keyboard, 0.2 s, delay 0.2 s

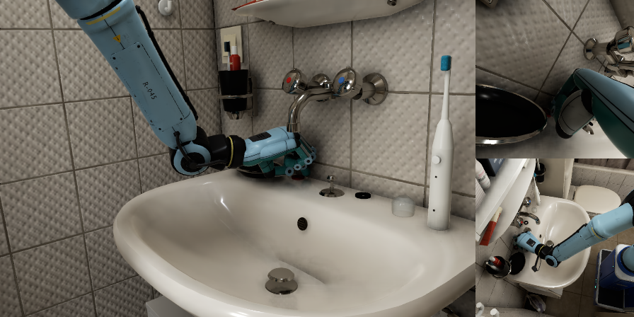R 130 235 841, 63 72 27, 72 -68 13, 0, tips 25 53 96, 21 57 148, 7 52 89, -12 48 79, -26 46 71. Camera 253, -1 23 97, 100 6 0

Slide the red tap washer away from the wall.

> a1 f1
